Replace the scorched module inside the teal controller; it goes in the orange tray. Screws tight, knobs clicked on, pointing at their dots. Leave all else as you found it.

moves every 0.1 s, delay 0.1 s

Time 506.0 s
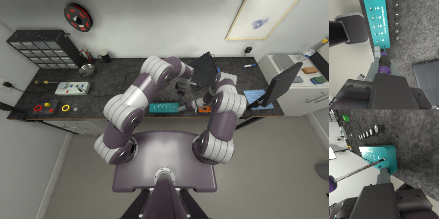C564 R528705348419559498559581502000e571603335 L530668357500600500547501588030e495568316 E500564

L499503500500556500500
L499503500500556500500
L499503500500557500500
L499503500500558500500
L499503500500557500500
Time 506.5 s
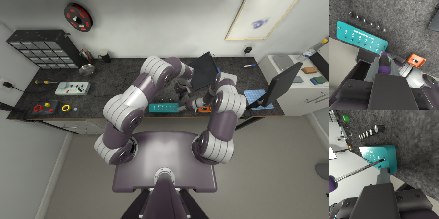C564 R528705348419559498559581502000e571603335 L530668357499600500600501501030e495568316 E500564

L499503500500556500500
L499503500500557500500
L499503500500557500500
L499503500500557500500
L499503500500557500500
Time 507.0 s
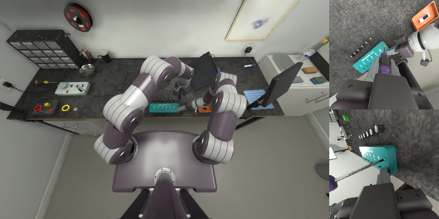C564 R528705348419559498559581502000e571603335 L530668357500600500548500412030e495568316 E500564

L499503500500557500500
L499503500500557500500
L499503500500556500500
L499503500500556500500
L500503500501557500500
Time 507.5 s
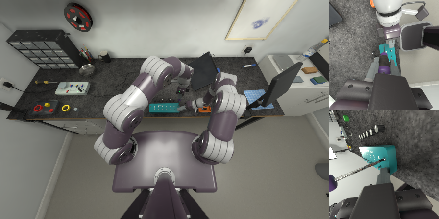C564 R528705348419559498559581502000e571603335 L530668358500600500446499416030e495568316 E500564

L500503500501557500500
L500503500500557500500
L500503500500557500500
L499503499500553499500
L499503499500533499500
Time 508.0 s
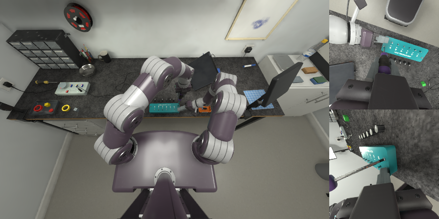C564 R528705348419559498559581502000e571603335 L530668358499600500400499507030e495568316 E500564

L499503499500512500500
hold
hold
L499499500500499500500
L499496500500493500500
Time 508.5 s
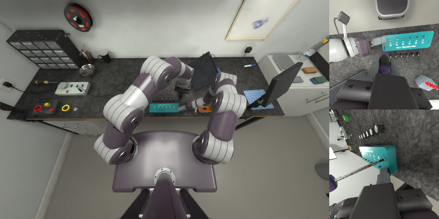C564 R528705348419559498559581502000e571603335 L530668358500600500403500526030e495568316 E500564

L499496500499474500500
L499498500499455500500
L499499500500447500500
L498499500500445500500
L498499499500445500500
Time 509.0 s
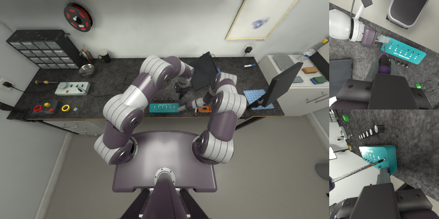C564 R528705348419559498559581502000e571603335 L530667358500600500410500456030e495568316 E500564

L499500499500445500500
L499500499500445500500
L499499499500445500500
L500499499500445500500
L500499499500445500500
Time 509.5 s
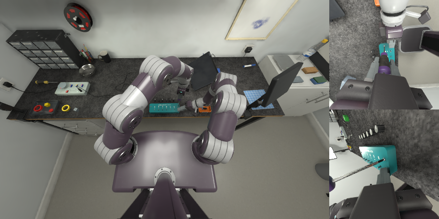C564 R528705348419559498559581502000e571603335 L530667357499600500495500400030e495567315 E500564

L500499499500445499500
L500499499500444499500
L499499500499445500500
L500499500499445500500
L500500500500445499500
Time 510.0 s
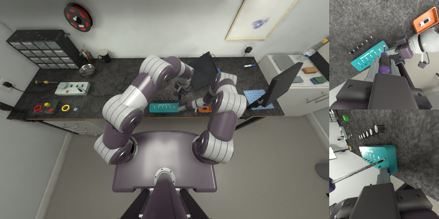C564 R528705348419559498559581502000e571603335 L530667357499600499585500447030e495567315 E500564

L500500499500445500500
L500499499500445500500
L501499500500444500500
L500500500500444499500
L500500500500445499500
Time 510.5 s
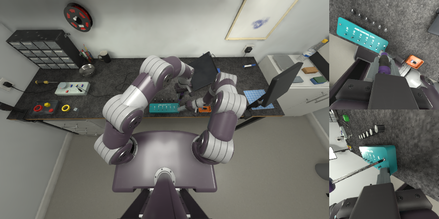C564 R528705348419559498559581502000e571603335 L530667357500600500587500549030e495567315 E500564

L500499500500445500500
L500499501500449500500
L500503500500468500500
L499506499500493500500
L499505499501522500500
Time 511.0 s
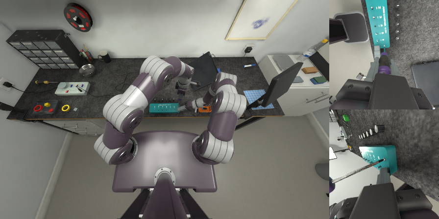C564 R528705348419559498559581502000e571603335 L530668357500600500524501597030e495568316 E500564

L499503500501545500500
L499503500500555500500
L499503500500557500500
L499503500500556500500
L499503500500557500500
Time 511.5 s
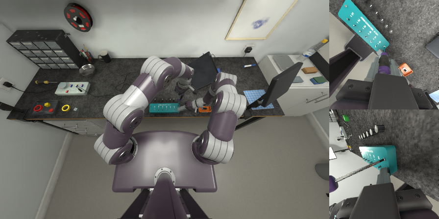C564 R528705348419559498559581502000e571603335 L530668357499600500590500543030e495568316 E500564

L499503500500557500500
L499503500500557500500
L499503500500557500500
L499503500500557500500
L498503500500557500500
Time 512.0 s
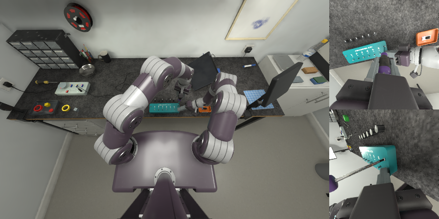C564 R528705348419559498559581502000e571603335 L530668357499600500581501441030e495568316 E500564

L499503500500557500500
L499503500500557500500
L499503500500557500500
L499503500500557500500
L499503500500557500500
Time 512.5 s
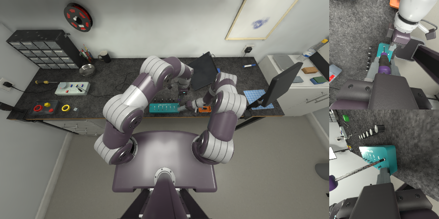C564 R528705348419559498559581502000e571603335 L530668357500600500486500401030e495568316 E500564

L500503500500557500500
L500503500500557500500
L500503500501557500500
L500503500501557500500
L500503500500557500500
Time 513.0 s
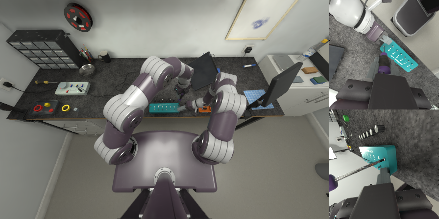C564 R528705348419559498559581502000e571603335 L530668358499600500406500466030e495568316 E500564

L500503500500553500500
L499503500500532499500
L499503500500511499500
L499503499500503500500
hold
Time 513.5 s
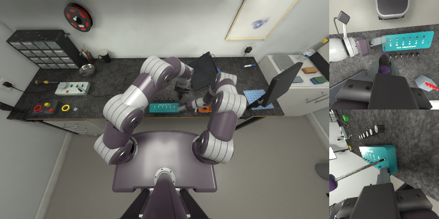C564 R528705348419559498559581502000e571603335 L530668358500600500403500526030e495568316 E500564

hold
L499499500499498500500
L499496500499493500500
L499496500500474500500
L499498500500455500500
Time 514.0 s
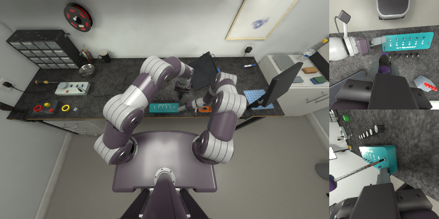C564 R528705348419559498559581502000e571603335 L530667358500600500401500516030e495568315 E500564

L499499500500447500500
L499499500500444500500
L498499499500445500500
L498499499500445500500
L499499499500444500500
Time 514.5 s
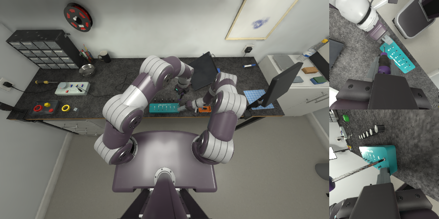C564 R528705348419559498559581502000e571603335 L530667357500600500436500423030e495567315 E500564

L500500499499445500500
L500500499499445500500
L499499499500445500500
L499499499500444500500
L500499499500445499500
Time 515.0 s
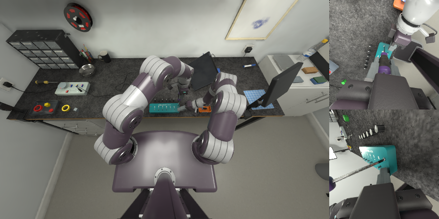C564 R528705348419559498559581502000e571603335 L530667357499600500537500407030e495568315 E500564

L500499499500445499500
L500500499500444500500
L500500500500444500500
L501499500500445500500
L500499500500446500500
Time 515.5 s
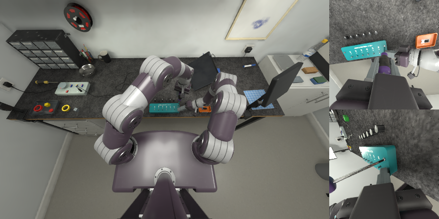C564 R528705348419559498559581502000e571603335 L530667357500600500599500488030e495568315 E500564

L500499500500445499500
L500499500500445499500
L500499500500445500500
L500500500500444500500
L500500500500448500500
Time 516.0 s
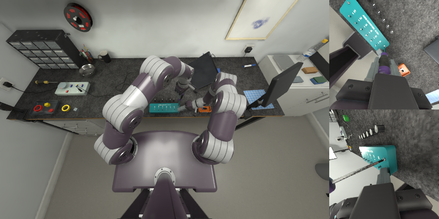C564 R528705348419559498559581502000e571603335 L530667357500600500559500581030e495568315 E500564

L500503500500469500500
L500506500500493500500
L499505500500522500500
L498503499501545499500
L498503499501555499500
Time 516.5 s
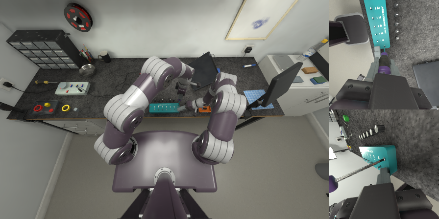C564 R528705348419559498559581502000e571603335 L530668357499600500547501588030e495568316 E500564

R499506499 L499503500500557500500
L499503500500557500500
L499503500500556500500
L499503500500556500500
L499503500500557500500
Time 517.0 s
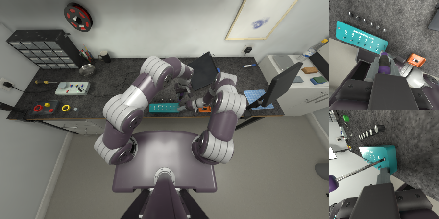C564 R528705348419559498559581502000e571603335 L530668357500600500600500501030e495568316 E500564

L499503500500557500500
L499503500500557500500
L499503500500557500500
L499503500500557500500
L499503500500557500500
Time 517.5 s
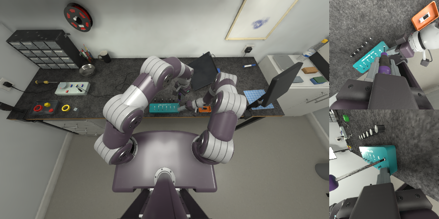C564 R528705348419559498559581502000e571603335 L530668357500600500548500412030e495568316 E500564

L499503500500557500500
L499503500500557500500
L499503500500556500500
L500503500500556500500
L500503500500556500500
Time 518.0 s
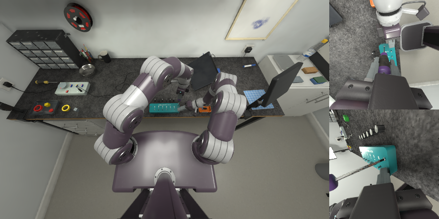C564 R528705348419559498559581502000e571603335 L530668358500600500446500416030e495569316 E500564

L500503500500557500500
L500503499500557500500
L500503499500557499500
L499503499500553499500
L499503499500533499500
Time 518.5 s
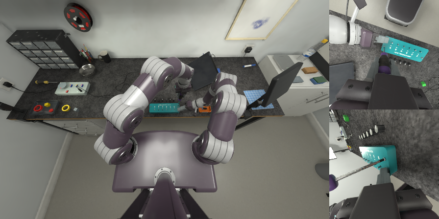C564 R528705348419559498559581502000e571603335 L530668358500600500400500507030e495569316 E500564

L500503500500512500500
hold
hold
L499499499500499499500
L499496499500493500500
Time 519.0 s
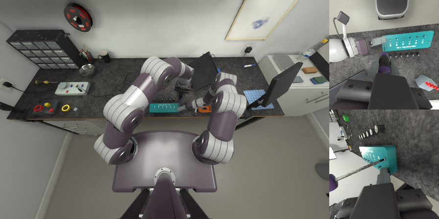C564 R528705348419559498559581502000e571603335 L530668358500600500403500526030e495568316 E500564

L499496500500474500500
L499498500500455500500
L499499500500447500500
L499499500500444500500
L499499499500444500500
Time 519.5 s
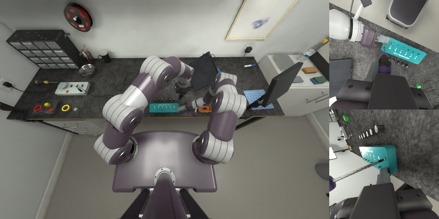C564 R528705348419559498559581502000e571603335 L530667358500600500410500457030e495568315 E500564

L499499499500445500500
L499500499500445500500
L499500499500444499500
L499499499500445499500
L500499499499445500500
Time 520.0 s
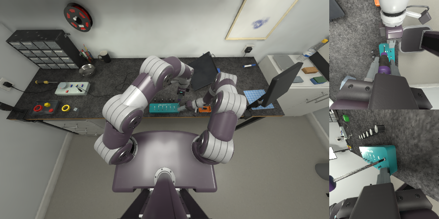C564 R528705348419559498559581502000e571603335 L530668357500600500495500400030e495567315 E500564

L500499499499445500500
L500500499500444500500
L500500499500445500500
L500499499500445499500
L500499500500445499500
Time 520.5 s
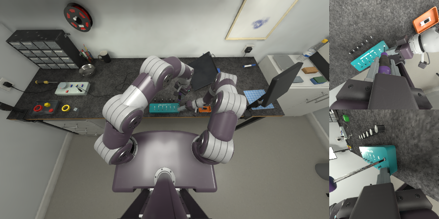C564 R528705348419559498559581502000e571603335 L530668357500600500585500447030e495568315 E500564

L500499500500445500500
L500499500500444500500
L500499500500444500500
L500500500500445499500
L500500500500445499500
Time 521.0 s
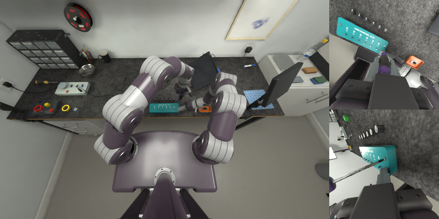C564 R528705348419559498559581502000e571603335 L530667357500600500587501549030e495568315 E500564

L500499500500444500500
L500500500500449500500
L500503500500469500500
L499506500500493500500
L499504500500522500500
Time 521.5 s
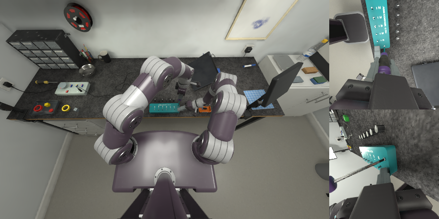C564 R528705348419559498559581502000e571603335 L530668357500600500525500597030e495569316 E500564

L499503499501546500500
L499503499501556500500
L499503500500558500500
L499503500500559500500
L499503500500558500500
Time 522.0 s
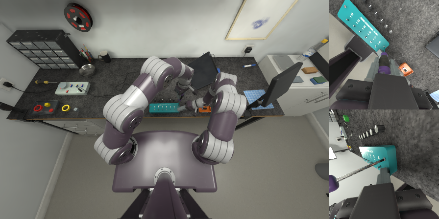C564 R528705348419559498559581502000e571603335 L530668357500600500591500542030e495568316 E500564

L499503500500558500500
L499503500500558500500
L499503499500558500500
L499503500500558500500
L499503500500558500500
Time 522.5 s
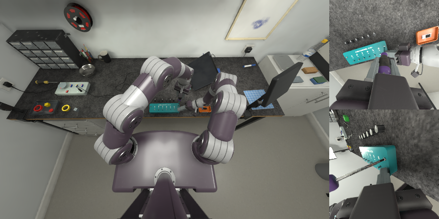C564 R528705348419559498559581502000e571603335 L530669357500600500578500438030e495568316 E500564

L499503500500558500500
L499503500500558500500
L499503500500559500500
L499503500500558500500
L499503500501554500500
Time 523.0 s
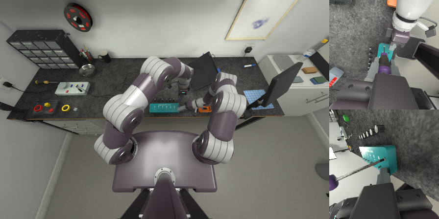C564 R528705348419559498559581502000e571603335 L530669358500600500480500402030e495569316 E500564

L499503499501534500500
L500503499500513500500
hold
hold
L499500499500498500500
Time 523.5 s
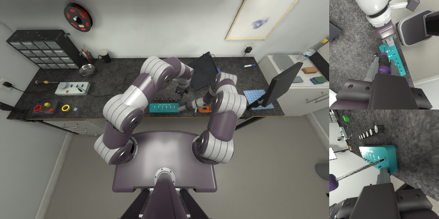C564 R528705348419559498559581502000e571603335 L530669358500600500444500417030e495569316 E500564

L498495499500494500500
L493482499499487499500
L487471498499480497500
L482478496499472496500
L478490495498465496500
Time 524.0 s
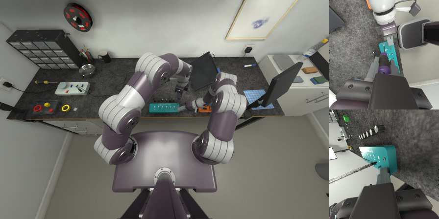C564 R528705348419559498559581502000e571603335 L526660357503600500466502406030e489561313 E500564

L477495495497462496500
L477496495497462495500
L477496495496462495500
L476497495495462496500
L477497495494463496500
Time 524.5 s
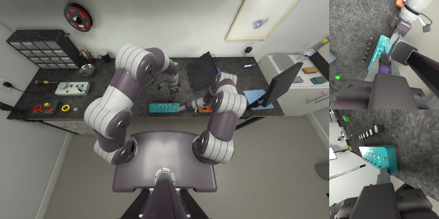C564 R528705348419559498559581502000e571603335 L514658354512599500539495408030e479554310 E500564

R499505499 L477496495494463495500
R499498499 L477496495494463495500
R499490499499501498510 L477497495493463495500
R501477499493506498508 L477497494491464495500
R503469499486511497515 L478497493491465493500
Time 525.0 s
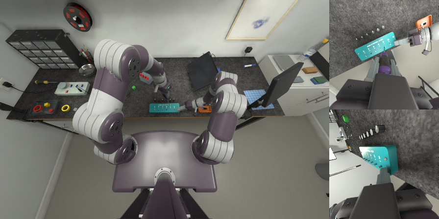C564 R528702347420560498560580498009e570597333 L501657351522598500589480458030e469549306 E500564

R502472500481515497500 L483503493491471485500
R499477500478517498516 L490509495491479475500
R497479501478518498500 L498514498494489468500
R498480501478518497508 L504514501499496466500
R498481500478518498500 L504508501502499477500
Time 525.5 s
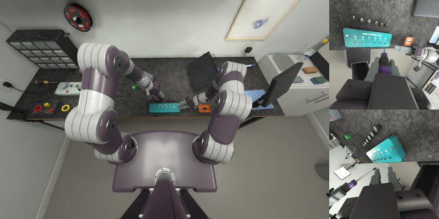C564 R528688348423564499557567452032e568582332 L496661349560580499580440502030e456559313 E500564

R498480500479519498508
R499480499479519498500
R499479499479519498509
R498480500479519498500 L500500499
R496479501479519498508
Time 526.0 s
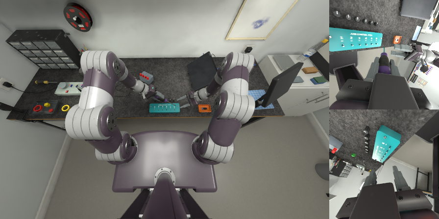C564 R527677349427568499534535413049e565570328 L497662349570571501571430501030e454561315 E500564

R493475501480520498500
R489472500481519498503
R481468499486514498500
R472468499491509499500
R466481500 L499499499500499499500
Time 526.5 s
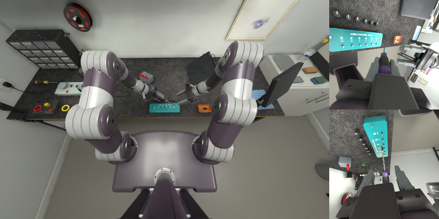C564 R521662349430572500503503400060e556555321 L497662349570571500571430501030e454561314 E500564

R466497500499501501500
R471510500 L500500500500500500500
R478517499
R488512499 L500499499
hold
